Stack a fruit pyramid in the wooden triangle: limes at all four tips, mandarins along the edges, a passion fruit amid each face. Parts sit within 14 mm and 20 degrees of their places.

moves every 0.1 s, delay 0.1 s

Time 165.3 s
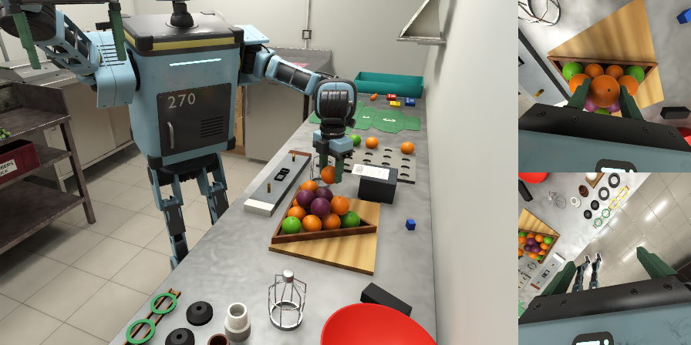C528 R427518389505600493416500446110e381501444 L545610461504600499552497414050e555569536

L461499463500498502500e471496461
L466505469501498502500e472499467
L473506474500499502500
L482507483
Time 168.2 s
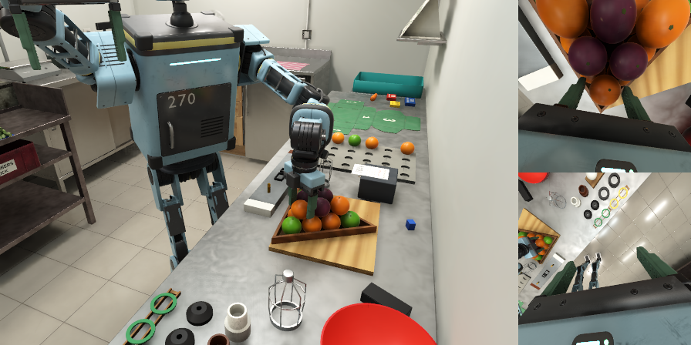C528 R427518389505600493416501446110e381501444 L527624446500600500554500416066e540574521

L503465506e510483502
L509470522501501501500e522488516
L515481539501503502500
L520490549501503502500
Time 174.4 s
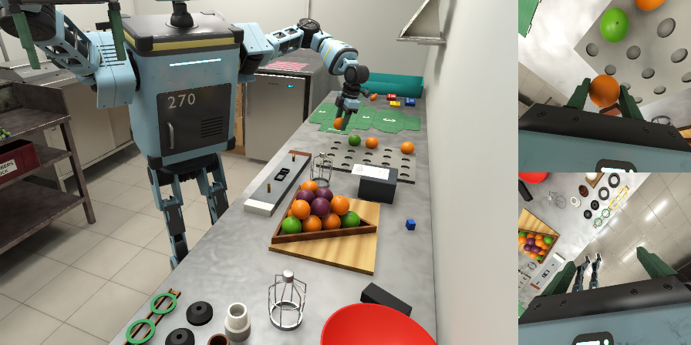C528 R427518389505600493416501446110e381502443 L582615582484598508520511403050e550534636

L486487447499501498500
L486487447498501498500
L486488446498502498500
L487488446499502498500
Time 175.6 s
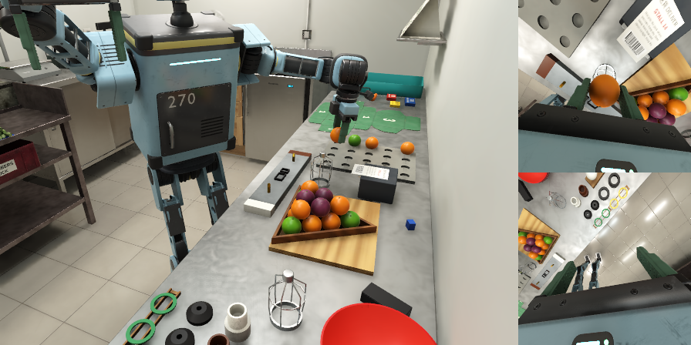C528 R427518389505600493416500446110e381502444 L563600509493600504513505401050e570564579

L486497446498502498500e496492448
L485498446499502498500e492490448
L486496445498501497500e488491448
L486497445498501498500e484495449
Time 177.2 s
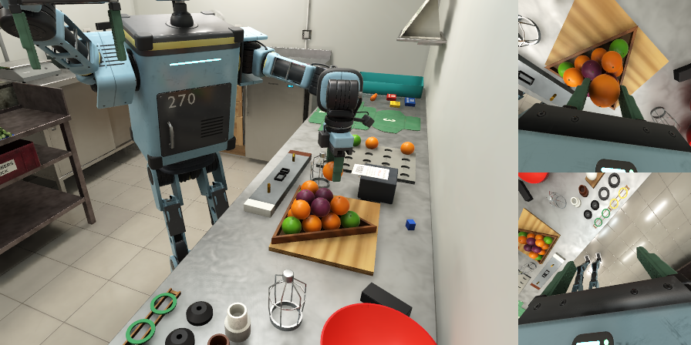C528 R427518389505600493416501446110e381501444 L548602453500600500509500400050e552559529

L498526500
L498526500500501500500
L499521500
L500513500
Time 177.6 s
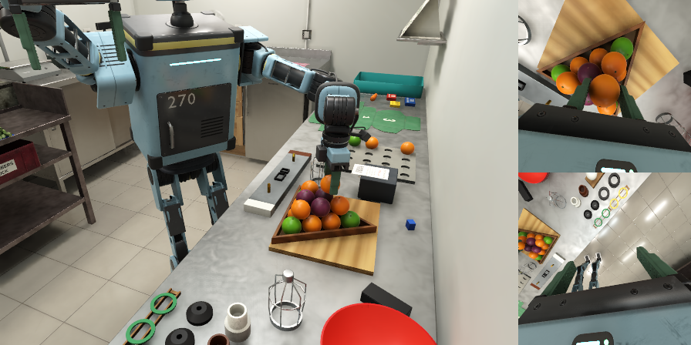C528 R427518389505600493416501446110e381502444 L547613453500600500508500400050e551565529

L499509500500500500516e500501500
L499505500
hold
hold
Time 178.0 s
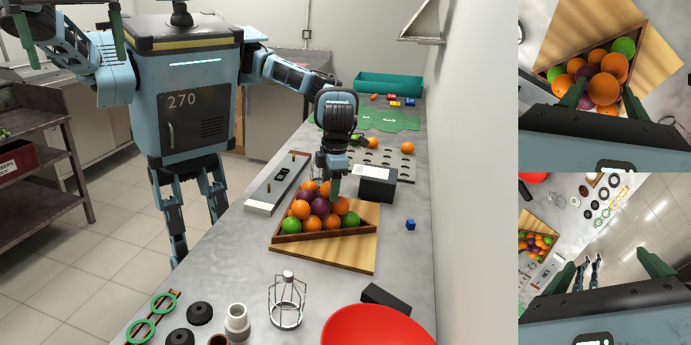C528 R427518389505600493416501446110e381502444 L547616453500600500508500400066e551565529

hold
L500494500
L500486500
L501474501
L503467505
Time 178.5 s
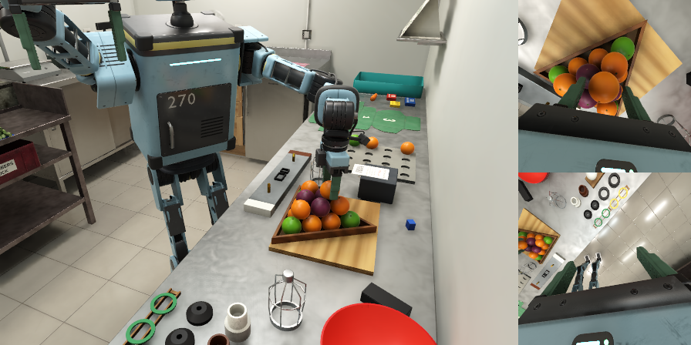C528 R427518389505600493416501446110e381502444 L547612453500600500508500400066e552563529

L512474520
L521491537
L526503547e527503545
L526506549501500501500e525502547
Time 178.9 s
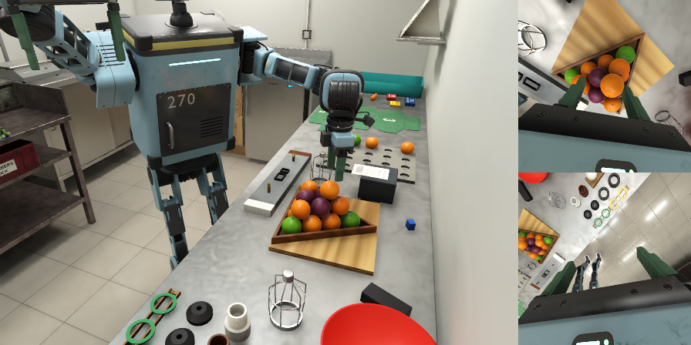C528 R427518389505600493416501446110e381502443 L552603461500600500508500400066e558561537

L526507548
L525508547
L526507547
L526507548
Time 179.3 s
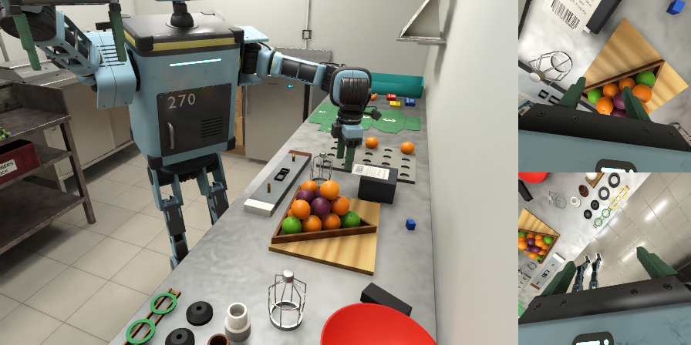C528 R427518389505600493416501446110e381502443 L563606482500600500508500400066e567563558

L526508548
L526508547
L526507547
L526507547
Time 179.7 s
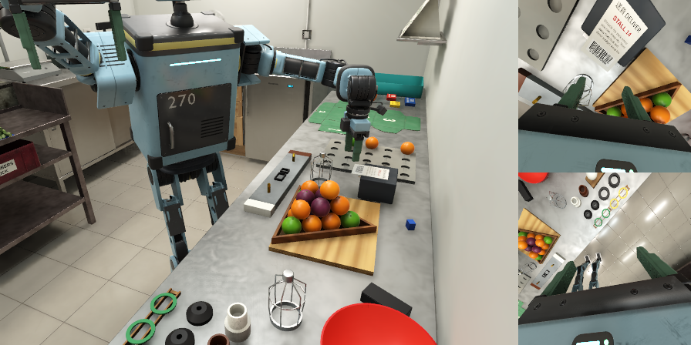C528 R427518389505600493416501446110e381502443 L576610505500600500508500400066e571562584

L526508548e497488545
L525508548
L526507548
L526508548
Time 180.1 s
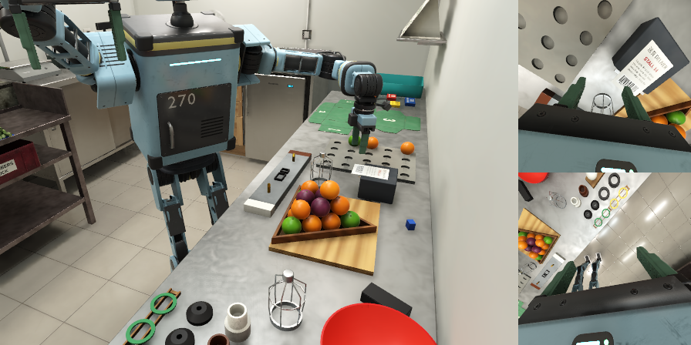C528 R427518389505600493416501446110e381502444 L587613526500600500508500400066e569557602

L526507547
L526507547
L526507548500500501500
L526508548
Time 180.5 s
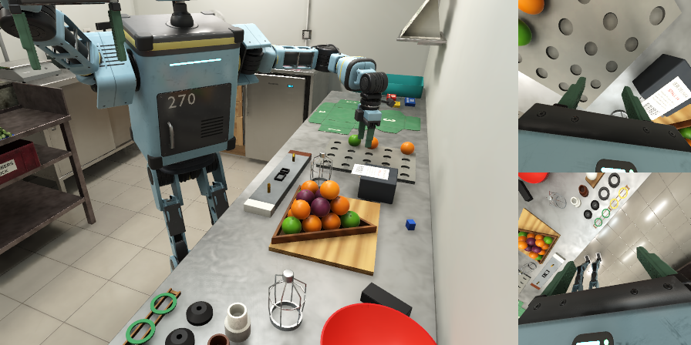C528 R427518389505600493416501446110e381502443 L597616544500600500508500400066e566553613

L526508548
L526508548
L526508547
L525508545
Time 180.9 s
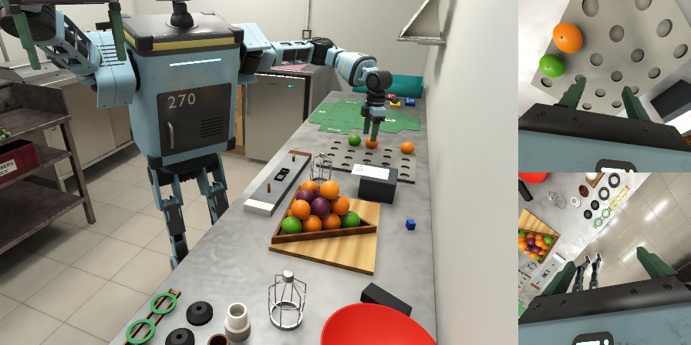C528 R427518389505600493416501446110e381502444 L610619567499600500508500400066e561547624

L521509540
L517510532
L512508522
L507505513
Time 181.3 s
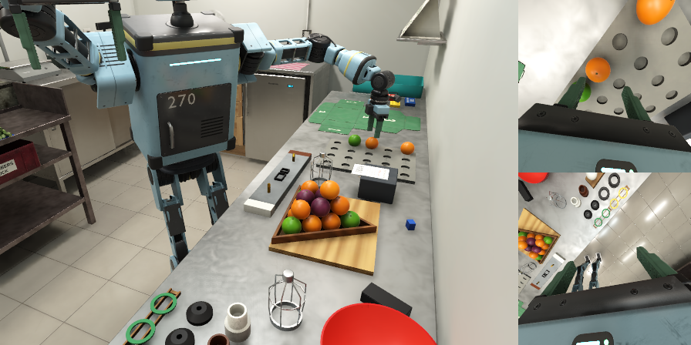C528 R427518389505600493416501446110e381502444 L619623583499600500508500400066e560546626

L503502506
hold
L500500500
hold
L500501500
L500505500
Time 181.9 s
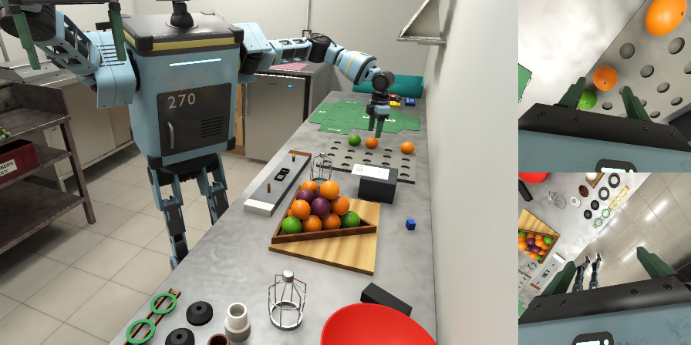C528 R427518389505600493416501446110e381502444 L620624586500600500508500400066e559546626

L500510499500499500497
L500517499
L499523499
L499524499
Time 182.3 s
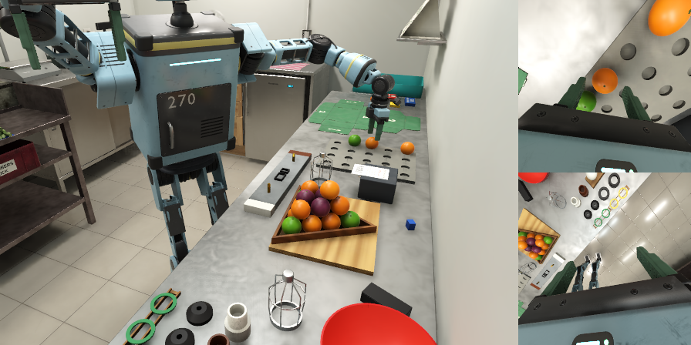C528 R427518389505600493416501446110e381502444 L620628585500600500509500400066e560547625

L500520500
L500513500501500500494
L499508500
L500504500
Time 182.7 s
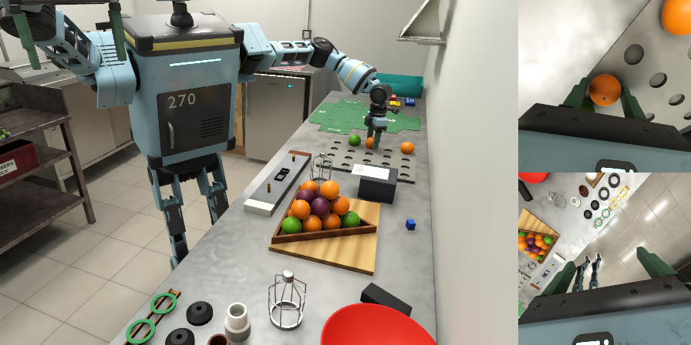C528 R427518389505600493416501446110e381502443 L620637585499600501509501400057e562550622

hold
hold
L500500500500500500492
hold
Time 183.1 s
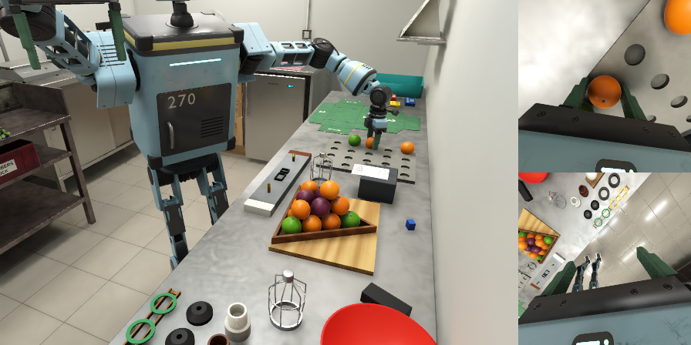C528 R427518389505600493416501446110e381502444 L620638585500600501509501400054e562551622

L500500500500500500492
hold
hold
hold
L500500500500500500492
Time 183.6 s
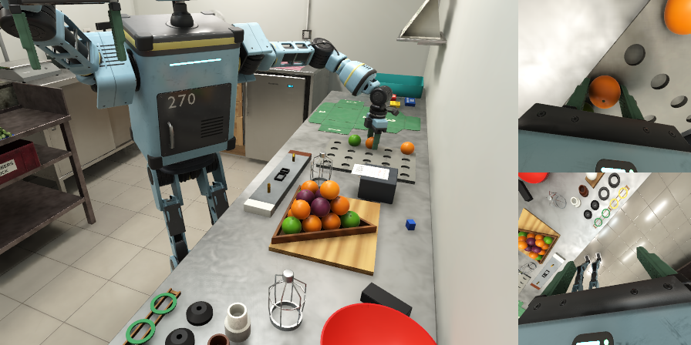C528 R427518389505600493416501446110e381502444 L620638585500600501509501400050e562551622

hold
L499500500
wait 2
L500494501
L500486501
L500473500
L499463497
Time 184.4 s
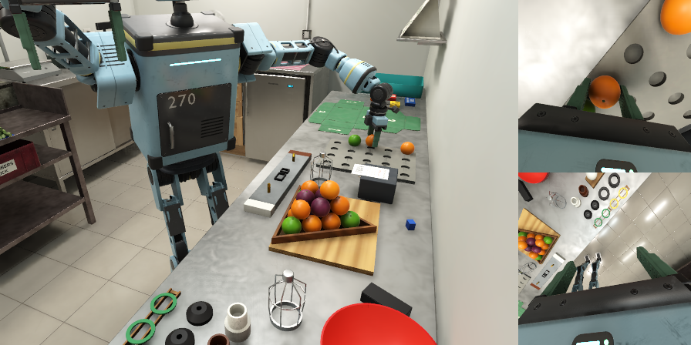C528 R427518389505600493416501446110e381502443 L620634585500600501509501400050e561549623

L493461488499501500500
L485465476499503500500
L477474465500503500500
L472484458500503500500
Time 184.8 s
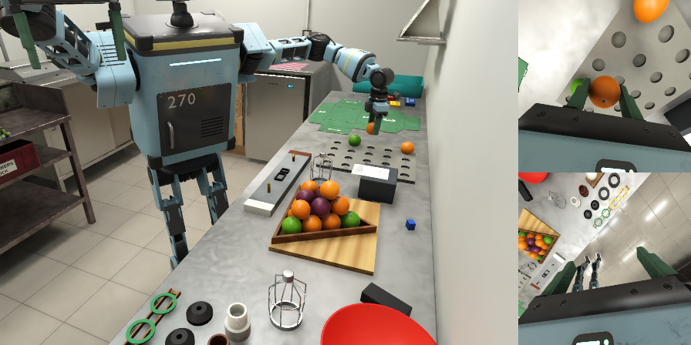C528 R427518389505600493416501446110e381502444 L613617576500600500506500400050e559545626

L470488455500503500500
L470489455500503500500
L471488455500503500500
L471488455500504500500
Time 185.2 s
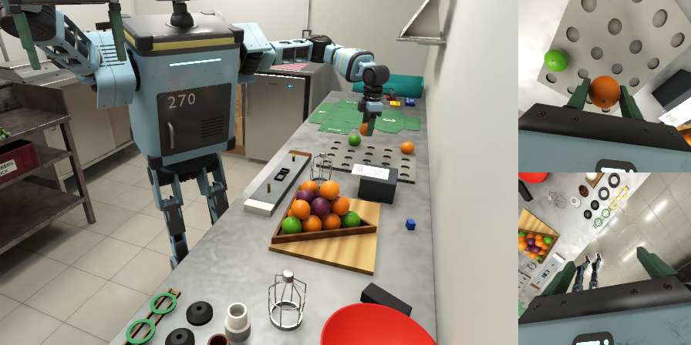C528 R427518389505600493416501446110e381502443 L602613559500600501502501400050e561546624

L470488455499504500500
L470489455499503501500e511511476
L470488455500503501500e512510470
L470487455500504500500
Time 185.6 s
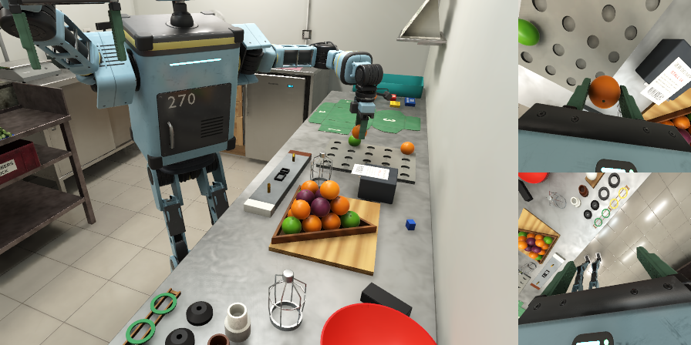C528 R427518389505600493416500446110e381501444 L588607537500600500496500400050e567553611

L470489456500504500500
L471489455500504500500
L471488455500504500500
L470488455499504500500
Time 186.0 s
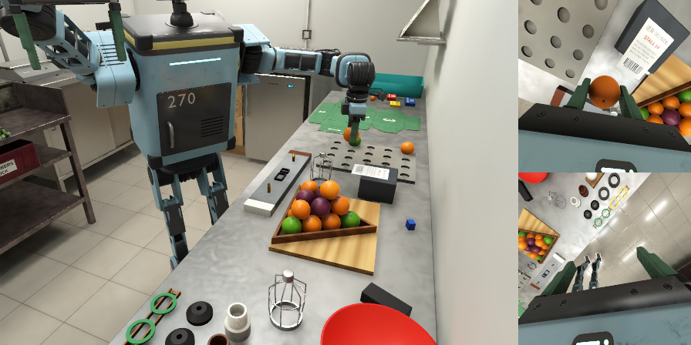C528 R427518389505600493416500446110e381501444 L575602518500600500490500401050e571558594

L470491455499504500500e504505454
L470494455500503500500e501504452
L470496455500503500500e497505451
L470495454499504500500e494503451
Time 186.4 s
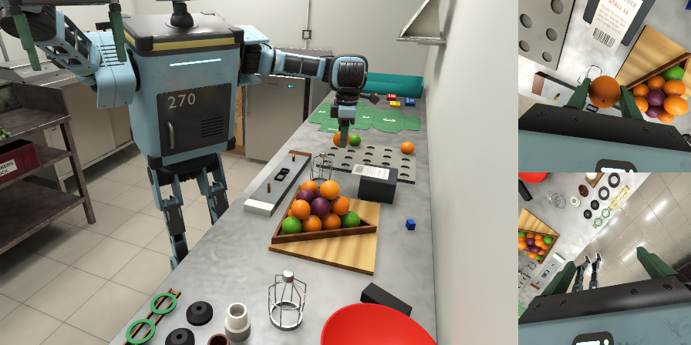C528 R427518389505600493416500446110e381502443 L563600501500600500485500401050e571560578

L469497455499504500500
L469497455499503500500
L470496455500503500500
L471498457500503500500
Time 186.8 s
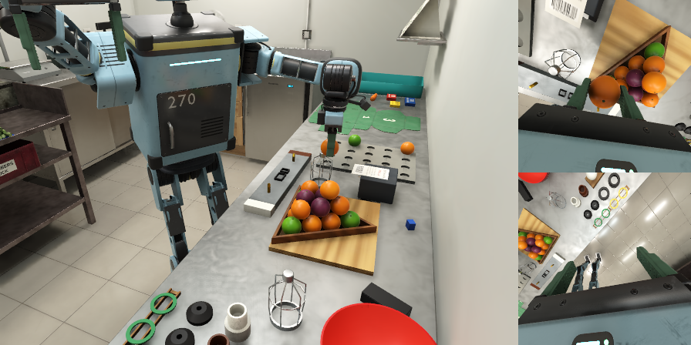C528 R427518389505600493416500446110e381501444 L548598479500600500480500402050e565561551

L475504462
L480507469499502500500
L486507479
L492504488
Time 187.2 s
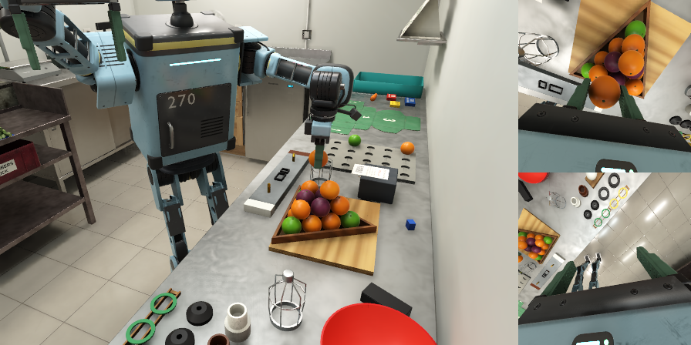C528 R427518389505600493416501446110e381502444 L539600465500600500477500403050e558562538

L497502495
L499501499
hold
hold
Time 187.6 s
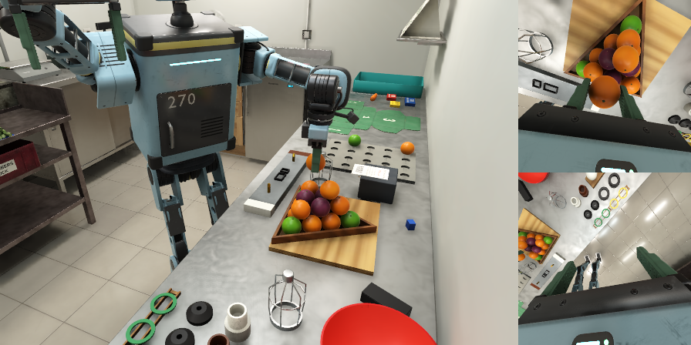C528 R427518389505600493416501446110e381502444 L538601464500600499477499403050e557562536

hold
hold
L500499500
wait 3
L501505499
L501511499
L500521500e500506502
L500526500
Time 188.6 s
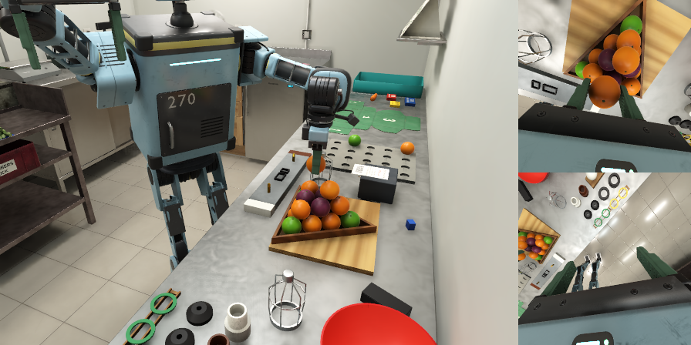C528 R427518389505600493416501446110e381502444 L539604464500600499477499403050e557564537

L501526500
L500521499
L500515500
L500509500501500500516
